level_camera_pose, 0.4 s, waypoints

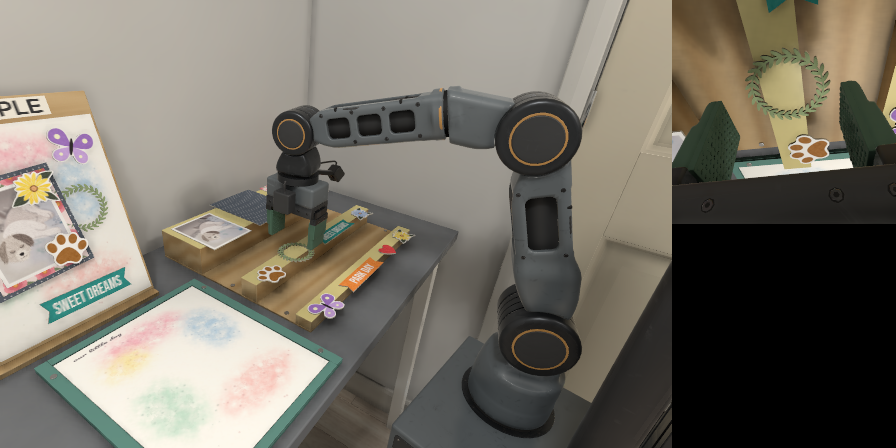R -46 339 621, 0 100 0, 86 1 -51, 76. Base. Camera 416, 4 45 89, 100 -8 0
R488585405500600500586501449076 B500500500

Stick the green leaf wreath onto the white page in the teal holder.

R489592405500600500588501453076
